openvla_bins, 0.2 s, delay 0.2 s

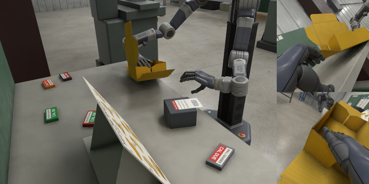R 43 -128 1487, 34 92 16, 28 7 -96, 28, tips 56 104 74, 26 140 101, 5 154 102, -17 145 98, -39 119 89. L 245 -33 1139, -59 43 68, 60 80 2, 62, tips 15 -9 125, 21 -86 126, 4 -86 125, -13 -86 121, -28 -88 109. Base. Camera 1380, -6 -89 -46

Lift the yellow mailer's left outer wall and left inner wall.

128 128 128 128 128 128 75 128 128 128 128 128 128 128 128 128 128 128 128 127 129 127 114 127 118 127 125 126 154 128 133 128 128 127 128 128 128 128 128 127 128 128 128 128 128 128 128
